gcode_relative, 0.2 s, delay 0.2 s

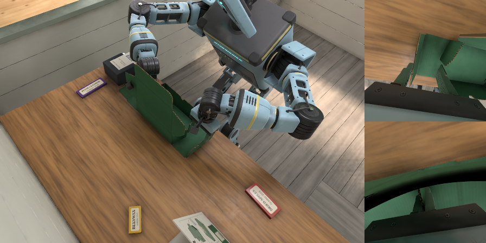R 568 -110 16, 11 0 -99, 0 -100 0, 2. L 538 194 88, 0 -8 -100, 2 -100 8, 60. Base. Camera 1018 526 939, -44 -40 -81, -74 67 7

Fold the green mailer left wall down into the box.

T1 G91 G1 X0.0 Y0.0 Z0.0 A0.0 B0.0 C0.0 S0.0
T2 G91 G1 X2.0 Y41.3 Z-4.6 A-6.1 B-1.4 C0.4 S16.1
